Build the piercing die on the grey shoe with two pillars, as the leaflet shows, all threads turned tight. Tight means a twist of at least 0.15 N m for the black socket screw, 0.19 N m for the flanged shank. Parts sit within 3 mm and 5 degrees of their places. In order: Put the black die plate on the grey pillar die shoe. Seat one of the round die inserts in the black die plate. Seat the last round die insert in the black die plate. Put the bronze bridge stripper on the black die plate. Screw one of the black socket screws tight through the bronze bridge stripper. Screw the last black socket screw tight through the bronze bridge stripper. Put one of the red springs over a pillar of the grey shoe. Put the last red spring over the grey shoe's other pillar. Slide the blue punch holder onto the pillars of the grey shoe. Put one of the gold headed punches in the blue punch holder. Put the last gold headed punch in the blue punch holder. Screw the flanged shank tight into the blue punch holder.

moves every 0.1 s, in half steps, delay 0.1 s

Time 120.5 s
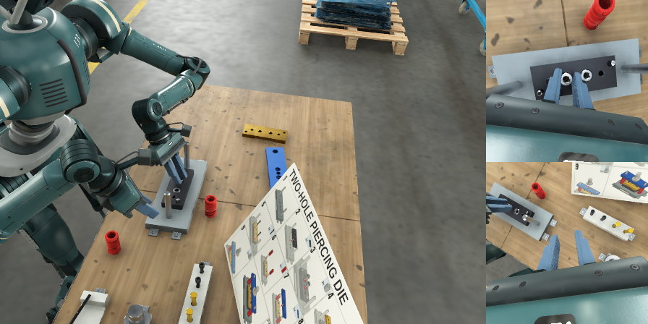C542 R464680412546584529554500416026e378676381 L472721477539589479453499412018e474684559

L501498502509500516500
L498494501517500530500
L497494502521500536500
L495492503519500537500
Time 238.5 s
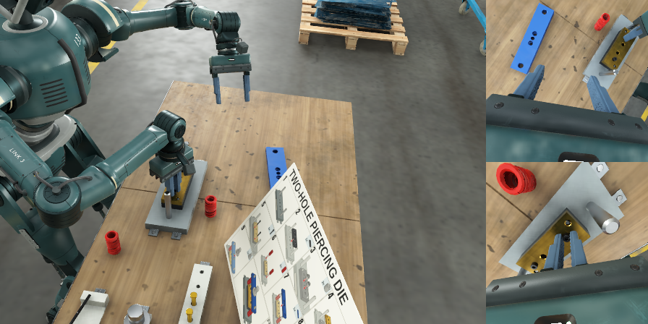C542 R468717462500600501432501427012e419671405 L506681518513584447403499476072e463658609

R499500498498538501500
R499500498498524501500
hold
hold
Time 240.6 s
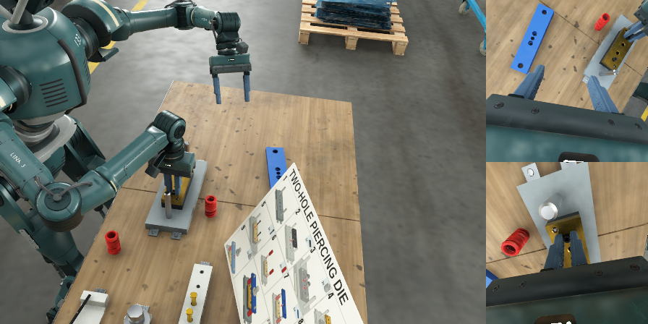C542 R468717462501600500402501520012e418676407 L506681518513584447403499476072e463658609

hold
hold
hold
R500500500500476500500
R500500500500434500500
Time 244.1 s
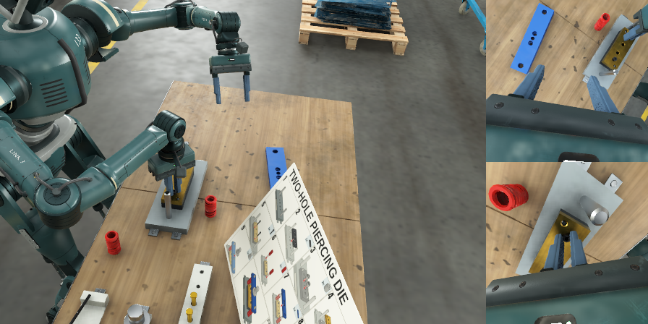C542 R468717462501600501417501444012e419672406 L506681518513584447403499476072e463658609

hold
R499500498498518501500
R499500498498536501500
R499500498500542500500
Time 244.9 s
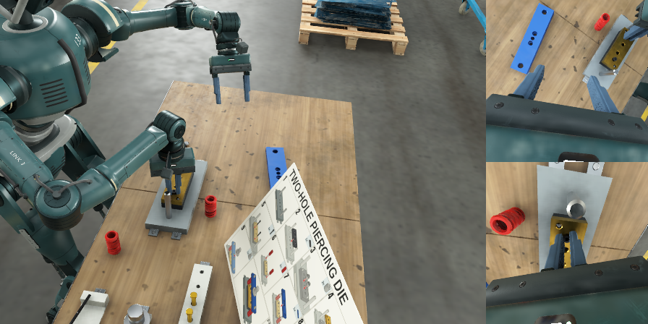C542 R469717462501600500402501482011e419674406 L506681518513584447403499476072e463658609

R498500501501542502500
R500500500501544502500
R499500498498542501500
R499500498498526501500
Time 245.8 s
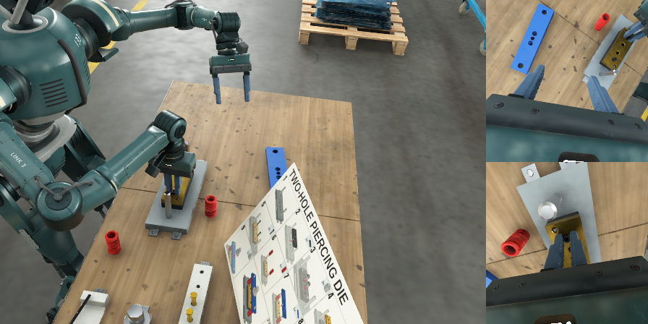C542 R468717462500600500402500521012e419676407 L506681518513584447403499476072e463658609

hold
hold
hold
hold
R502500499500476500500
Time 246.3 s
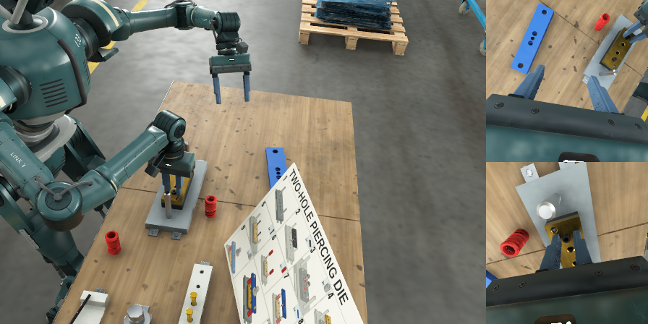C542 R468717462500600500402500521021e419676407 L506681518513584447403499476072e463658609

R502500499500432500500
R500500500500404500500
R500500500500396500500
R500500500502396499500
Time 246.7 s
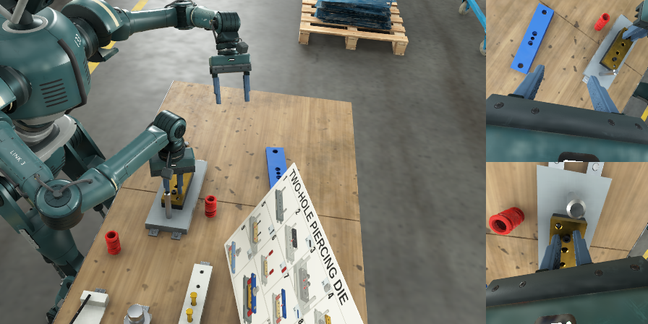C542 R468717462500600500405500468021e419674406 L506681518513584447403499476072e463658609

R500500500500396500500
R500498500500394500500
R500500500500396500500
R500500500500420500500
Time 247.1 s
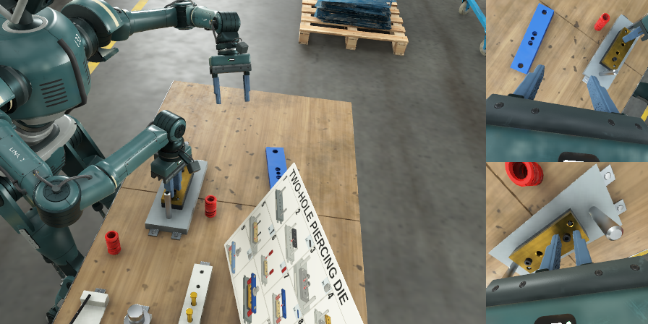C542 R468717462500600500457500410021e420670405 L506681518513584447403499476072e463658609

R500500500500460500500
hold
hold
R500500500500502500479
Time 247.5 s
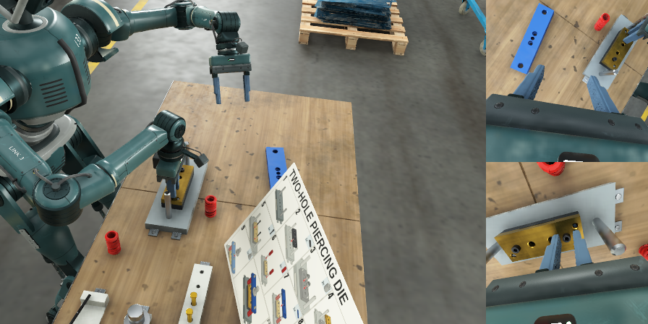C542 R468717462501600500483500401021e420668405 L506681518513584447403499476072e463658609

hold
hold
hold
R499500498500502500500
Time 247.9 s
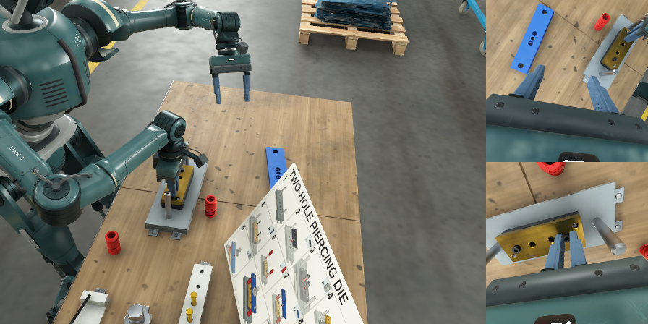C542 R468717462501600500482500402010e420669405 L506681518513584447403499476072e463658609

R499500498500516500500
R499500498500534500500
R500500500500542500500
R502500499500544500500
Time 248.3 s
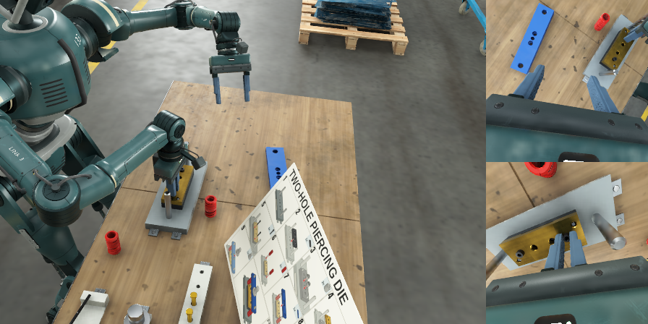C542 R468717462501600500466501406010e420669405 L506681518513584447403499476072e463658609

R502500499500544500500
R499500498500542500500
R499500498500542500500
R499500498498544501500
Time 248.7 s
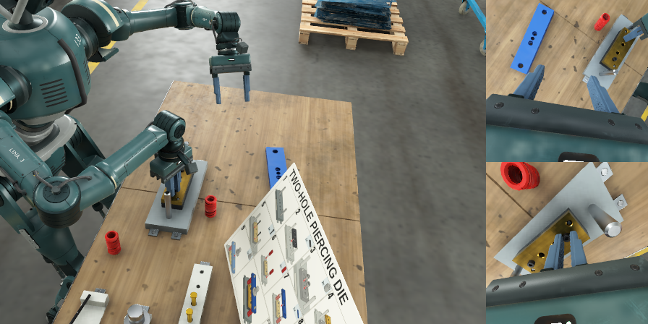C542 R468717462501600501439501421012e419670405 L506681518513584447403499476072e463658609

R499500498498544501500
R499500498500540500500
R499500498500524500500
hold
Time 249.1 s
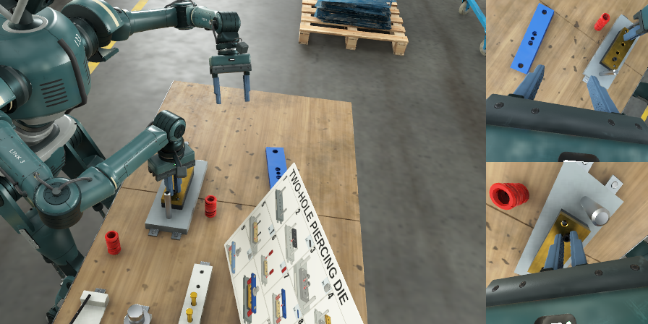C542 R468717462501600500418501443012e419672406 L506681518513584447403499476072e463658609

hold
R499500498500516500500
R499500498500534500500
R499500498499542503500
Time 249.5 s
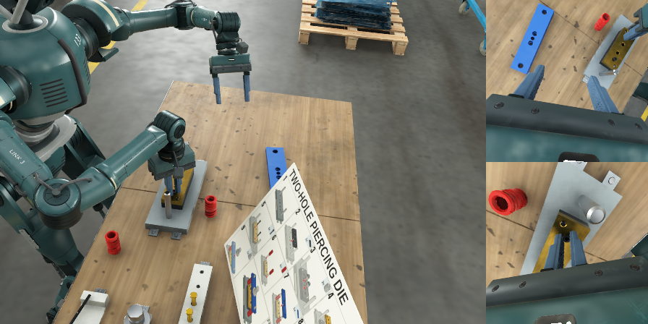C542 R469717462501600501412501452011e419672406 L506681518513584447403499476072e463658609

R498500501499542503500
R498500501500540500500
R498500501500540500500
R498500501500542500500
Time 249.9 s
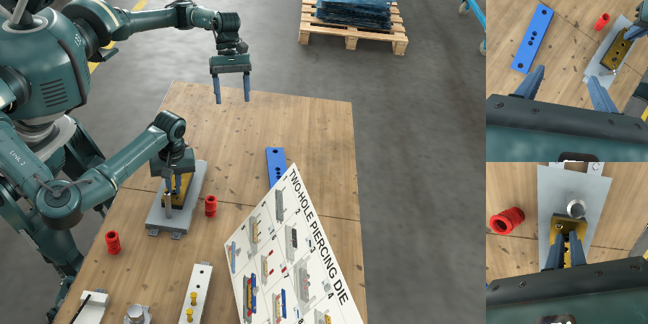C542 R469717462501600500402501482010e419674406 L506681518513584447403499476072e463658609

R500500500500544500500
R499500498500544500500
R499500498500540500500
R498500501500524500500
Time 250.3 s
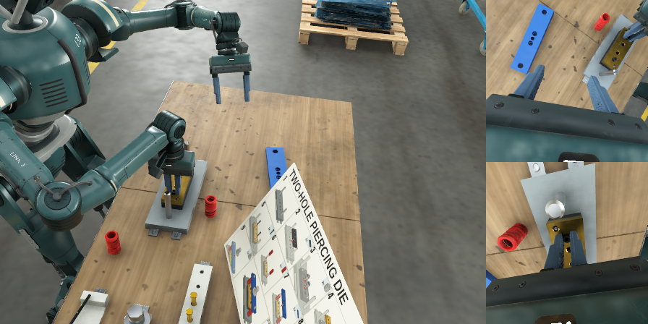C542 R469717462501600500401501513012e419675407 L506681518513584447403499476072e463658609

hold
hold
R498500501501500502538 L500500500500500500478
hold
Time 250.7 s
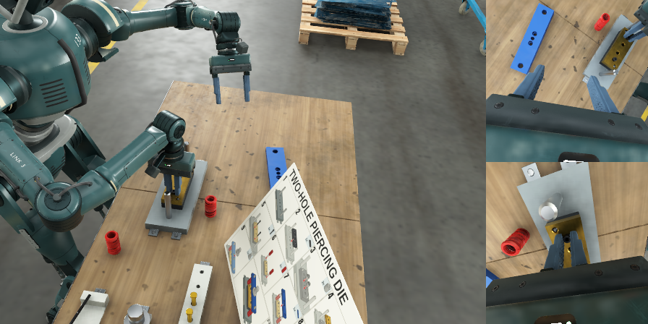C542 R468717462501600500402501520012e419676407 L506681518513584447403499476072e463658609

hold
hold
hold
hold
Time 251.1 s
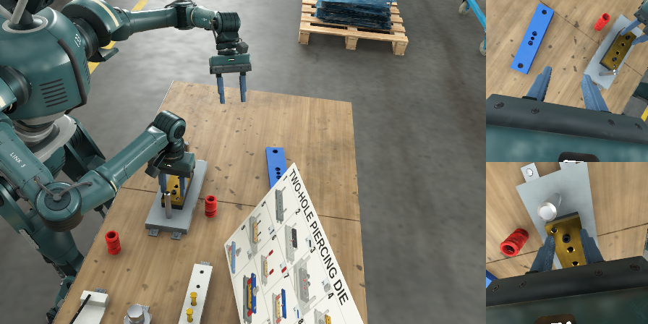C542 R468717462500600501402500520046e418676407 L506681518513584447403499476050e463659609

hold
hold
R500496500
R500476500497494499500
R500456496496484500500e510464494
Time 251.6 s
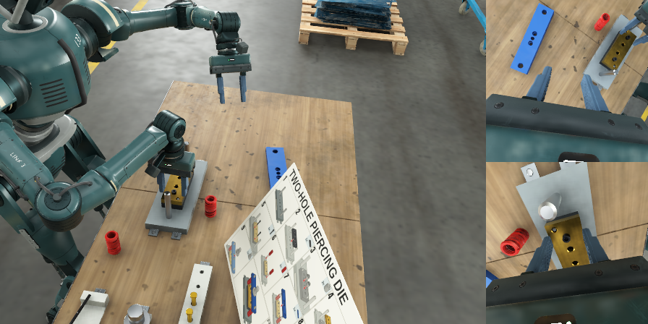C542 R468716462500600500402500520050e419676407 L506681518513584447403499476050e463659609

R494446490494468501500e511430482
R486446480491452500500e503418473
R480454472491446500500e492424470
R477464467491444500500e482446469
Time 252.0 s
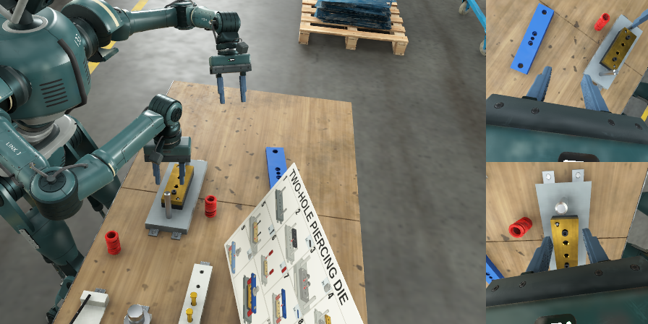C542 R466705459501600495400501491050e420663404 L506681518513584447403499476050e463659609

R476474465492444498500
R473482465492444498500 L498500497
R476486465491444496500 L494504478
R477490467492442493500 L488512454500498500500
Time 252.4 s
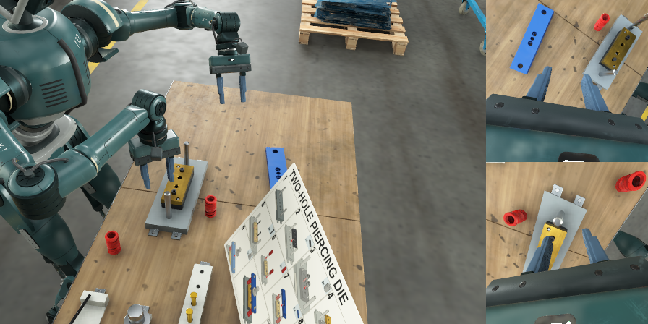C542 R460699451506599489413500450050e415654397 L506681517513584447403499476050e463659609

R478492469493444495500 L480518429500496500500
R478494469494444494500 L476524410502494499500
R478498469495444491500 L476528401503492501500
R478500469495442491500 L474532398503492501500
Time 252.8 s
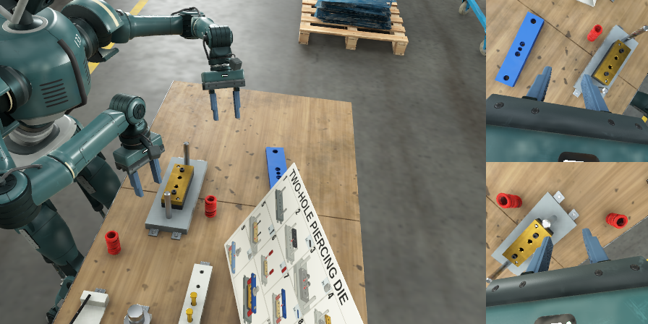C542 R456698444517598489443501418050e406653389 L501686500514584448404500473050e470662599

R479500471495442491500 L475534399502492499500
R478502473497444490500 L476536401500492500500
R478504473500444491500 L477540403500492500500
R475504473500444491500 L478546404502492499500
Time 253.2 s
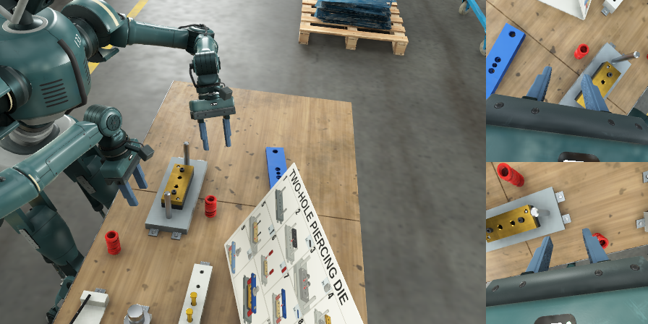C542 R451698438528596496483501401050e392653381 L496694477517585450406499467050e477666579

R475506473501444490500 L481552414502494499500
R475506473501442490500 L485554430500496500500e500518436
R473508472501442490500 L496548456
R470510471504444491500 L503538480500498500500
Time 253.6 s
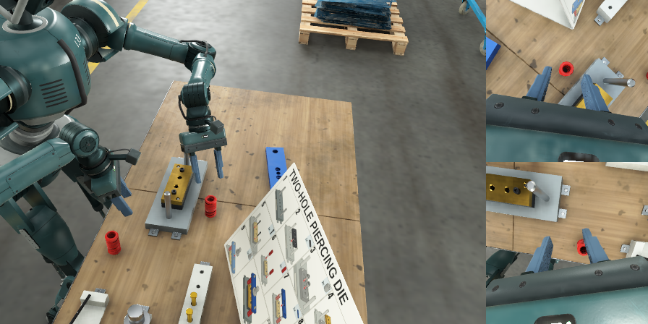C542 R445699432534594510527501404050e373654376 L492705460519586452407500463050e479671561

R467514470507442492500 L501522493
R465516467507442492500 L499508498
R465520467505448493500
R469526469505456493500
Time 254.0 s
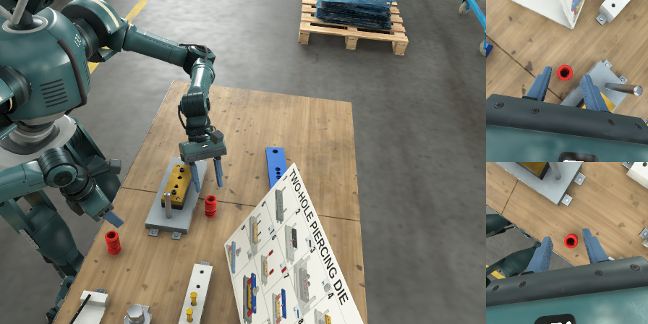C542 R438703425532590528565501424050e355654375 L493709458519586452407500462050e478673559

R481530483504470495500
R493532495502484499500
R498520501
hold
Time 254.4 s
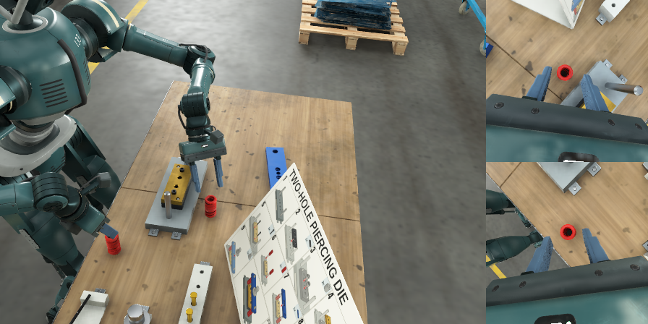C542 R434709421528589536578501437050e348654376 L493709458519586452407500462050e478673559

R500500500
hold
L502502499
L502514496
L505530493
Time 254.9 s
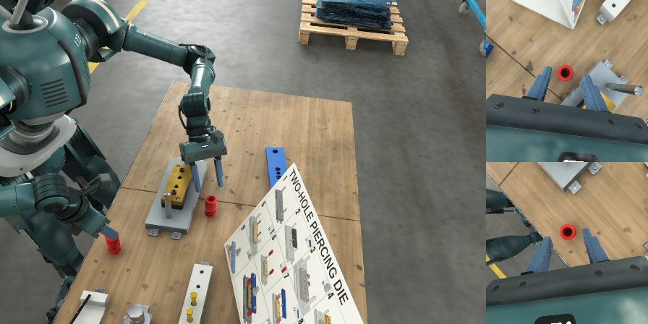C542 R434709421528589536578501437050e348654376 L493710458520586452407500462050e478673559

L507538492
L504538491
L502532492
L501522495
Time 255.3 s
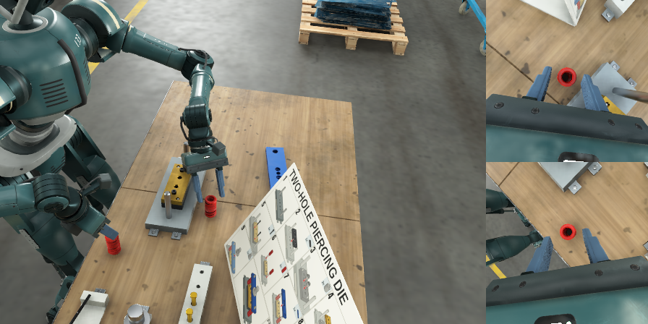C542 R434709421528589536578501437050e348654376 L494718456519586452407500462050e477676557

L501512497
hold
hold
hold
L500500500499500498460
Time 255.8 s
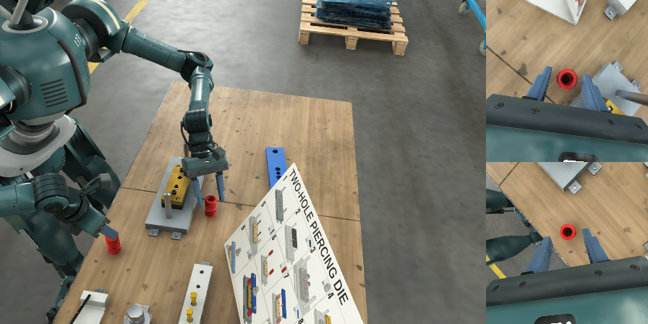C542 R434709421528589536578501437050e348654376 L494720456519586452407500462050e477678557

L500500500499500498460
L500500500500500500460
L500500500500500500460
hold
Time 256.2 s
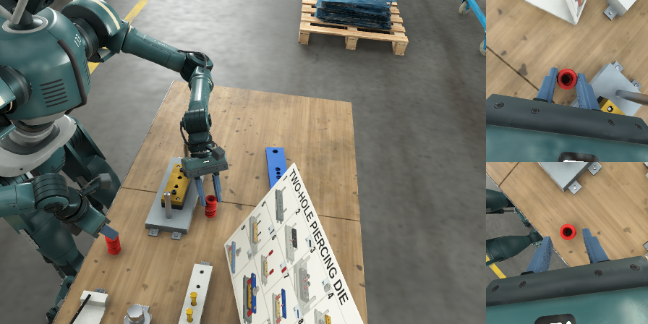C542 R434709421528589536578501437050e348654376 L494720456520586452407500462031e477678557

hold
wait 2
L499472505501502502500
L493444516501506502500
L482422538500512500500
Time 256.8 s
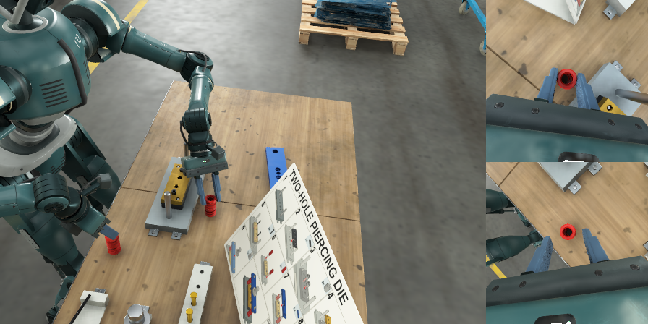C542 R434709421528589536578501437050e348654376 L494718456519586452407500463030e477677557

L470412561500518500500
L462414579500522500500
L458420588500524500500
L455430595500524500500
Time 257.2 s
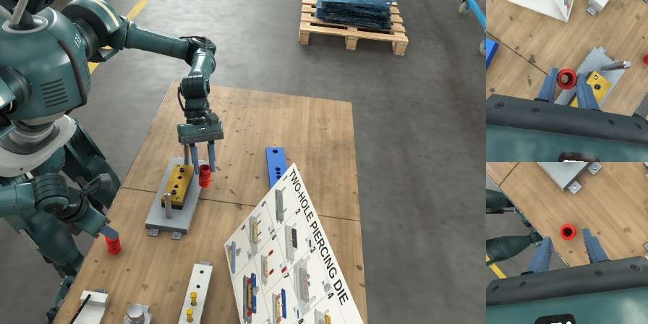C542 R434709421528589536578501437050e348654376 L488700468514585450403500474030e479669569

L452440598501524502500
L455458595501520502500
L460480583500516500500
L472508555501512502500
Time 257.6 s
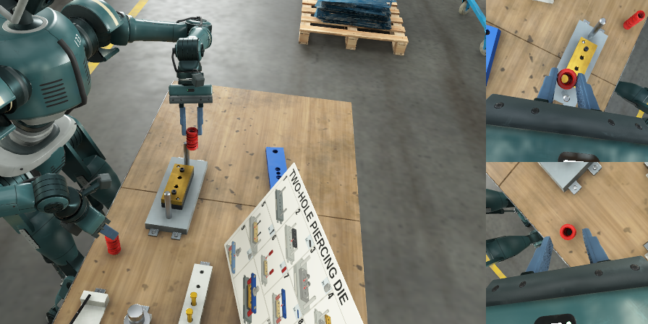C542 R434709421528589536578501437050e348654376 L478687489505585448400500491030e475663589

L484526528501506502500
L494522510
hold
hold
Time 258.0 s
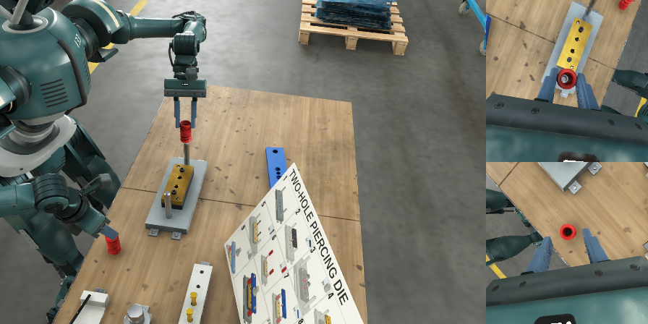C542 R434709421528589536578501437050e348654376 L474690497502586448400500496030e470664598

L500500500
L500502500
L500508500
L498514501
L498518501
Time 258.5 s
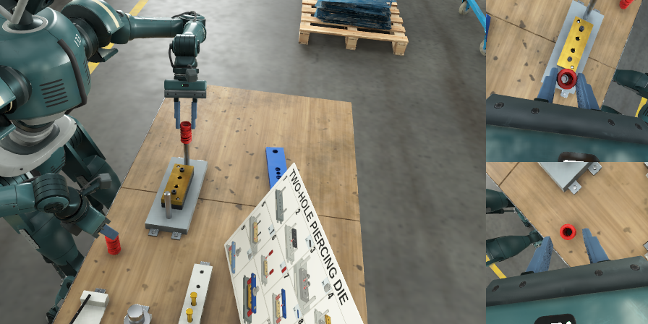C542 R434709421528589536578501437050e348654376 L474691497502586448400500496030e470664598

L500524500
L500538500
L500552500
L500560500
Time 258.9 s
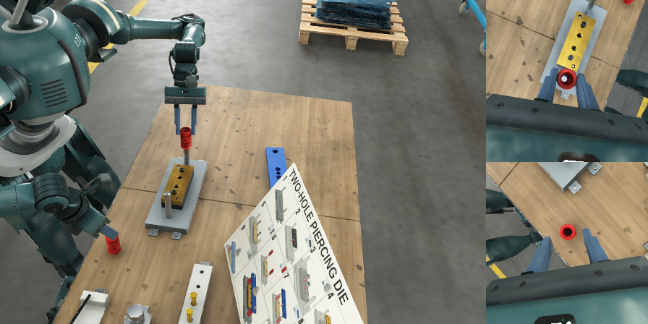C542 R434709421528589536578501437050e348654376 L474697497502586448400500496030e469667599

L498562501
L498554501e491514508
L498544501
L500530500498502501500
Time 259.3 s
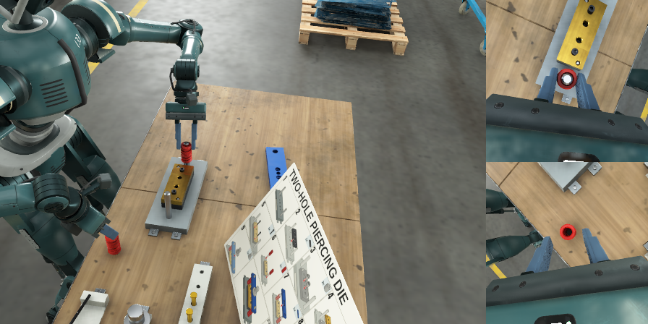C542 R434709421528589536578501437050e348654376 L474710497503586448400501496030e466671600

L500520500
L500510500500500500500
hold
hold
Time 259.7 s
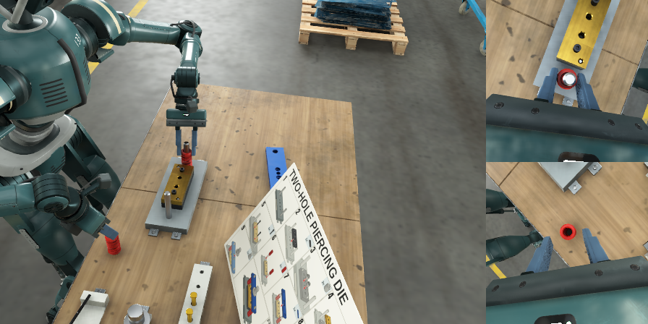C542 R434709421528589536578501437050e348654376 L474715497502585448400501497030e466673601

L500500500500500500500
hold
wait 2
R506512506499498498500 L500500500500500500540
R511526512 L500500500500500500540
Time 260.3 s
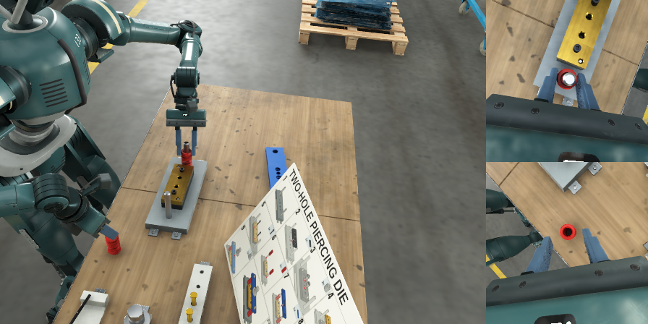C542 R434709422528589536578501437050e348654376 L474715497502585448400501497031e466673601

R510536510 L500500500500500500539
R507540508 L500496500
R504536507 L500480500
R503526505 L501462502
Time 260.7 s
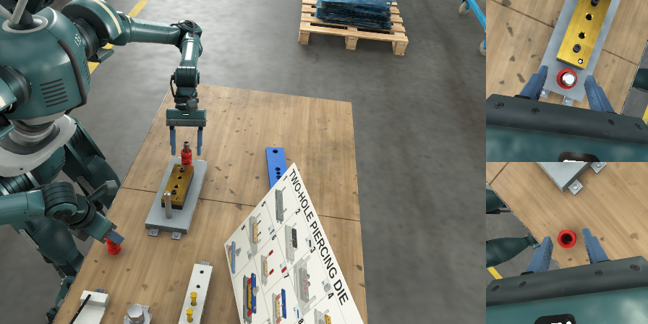C542 R436717424528589536578500438050e352656376 L474714497502585448400501497066e466673601

R502514503 L511444512500498500500
L527434524501494502500
R500500500 L547432542500492500500
L563438558498490501500
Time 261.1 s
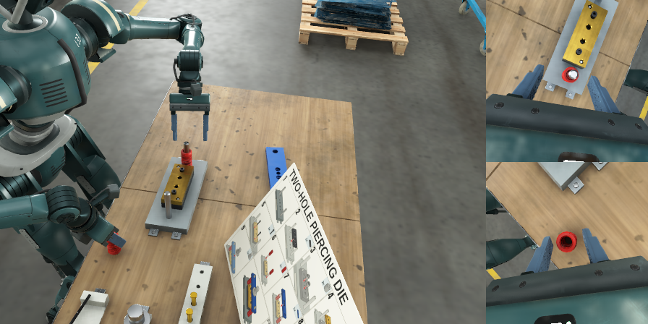C542 R437720424528589536578500438050e353658376 L478701501503585448400500494074e466668602

L570448566498488501500
L575454570500486500500
L577460571500488500500
L577462571497488499500
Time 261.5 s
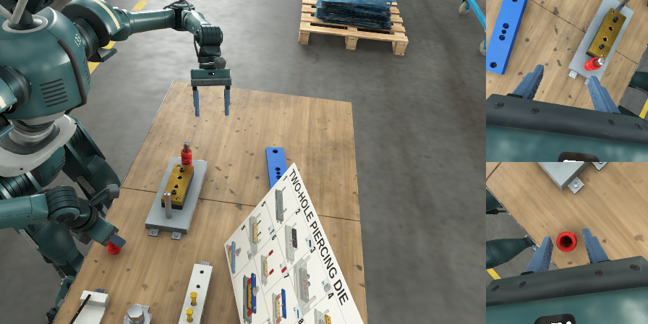C542 R437720424528589536578500438050e353658376 L494689516508585448401500484074e461661611

L574468569497488499500
L568472563500490500500
L553482548
L536488535500496500500
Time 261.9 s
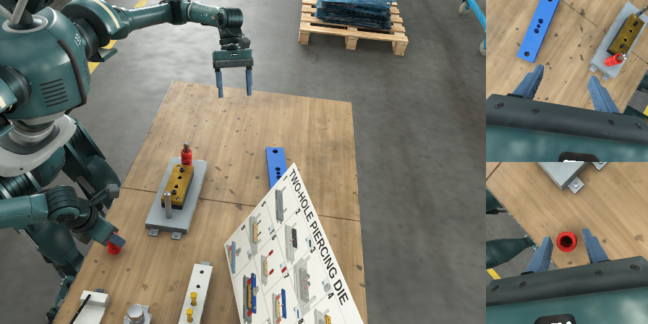C542 R437720424528589536578500438050e353658376 L509682531512584447403499477074e457657616

L517494518
hold
hold
hold
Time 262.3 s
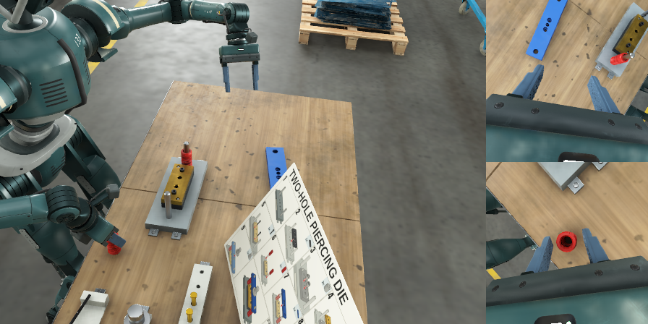C542 R437720424528589536578500438050e353658376 L512681534513584447403499476074e457657616

R500500500500500500460 L500500500
R500500500500500500460
R500500500500500500460
R500500500500500500463
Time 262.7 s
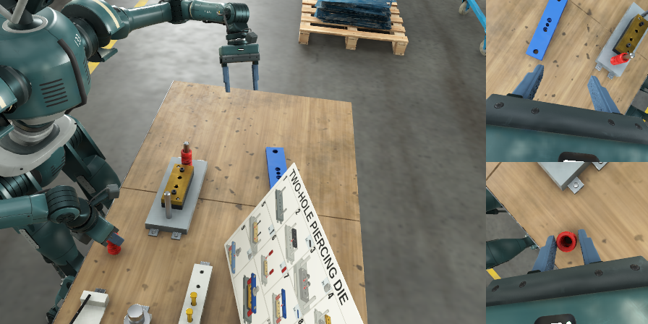C542 R437720424528589536578500438032e353658376 L512681534513584447403499476074e457657616

hold
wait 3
R505474501500504500500
R514448508500512500500
R531426522500524500500
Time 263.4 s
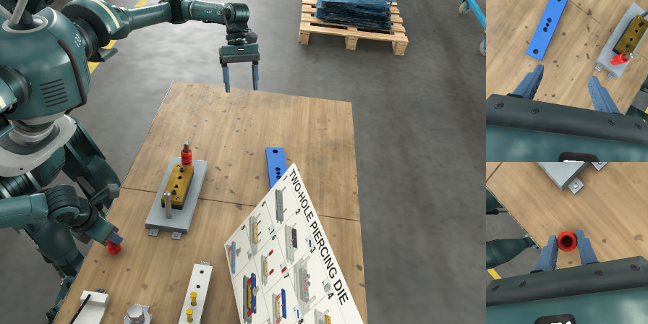C542 R437718425529589536578500437031e353657376 L512681534513584447403499476074e457657616

R548414535500534500500
R560412544500542500500
R568420551500548500500e600488503
R575428554500550500500e621482514
